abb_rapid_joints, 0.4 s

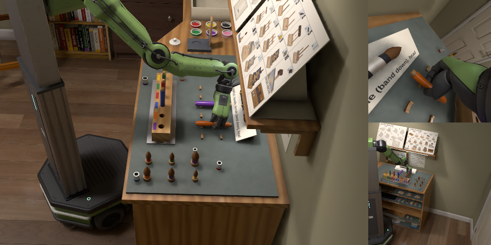R joints 28 34 45 -96 96, 401 -537 854, -15 20 -97, -54 -84 -9, 16, tips 15 30 124, 24 61 125, 6 61 125, -10 41 59. Torso joints 826. Base. Camera -360 -1404 1972, 41 59 -70, 84 -54 4
MoveAbsJ [27.9,33.7,45.2,-96.5,95.8], vmax, fine, tool0;
g_MoveTo 15.6;
Set_thumb [15.2,30.3,124.2];
Set_index [23.9,61.2,124.9];
Set_middle [5.7,60.7,125.3];
Set_ring [-9.9,41.0,58.6];
Set_torso [826.1];
Set_base [0.0,0.0,0.0];

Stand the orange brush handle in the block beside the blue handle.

MoveAbsJ [21.4,35.3,62.2,-104.4,96.3], vmax, fine, tool0;
g_MoveTo 0.6;
Set_thumb [17.1,46.8,119.2];
Set_index [22.8,54.0,122.5];
Set_middle [5.4,52.5,121.9];
Set_ring [-9.9,42.6,55.6];
